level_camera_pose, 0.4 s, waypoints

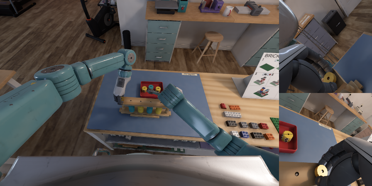R 166 528 300, -1 100 1, 68 0 74, 21, tips 13 28 124, 24 64 125, 6 63 125. L -98 527 320, 0 100 -1, 23 1 97, 21, tips 16 -28 124, 24 -63 126, 5 -64 125. Base. Head 0 56. Camera 687, 0 83 56, 100 0 0
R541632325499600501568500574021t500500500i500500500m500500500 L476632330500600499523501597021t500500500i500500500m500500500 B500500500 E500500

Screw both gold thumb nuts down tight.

R541632325500600500569500573028t501495500i500506500m500507500 L475632330500600500524500597029t500506500i500493500m500493500
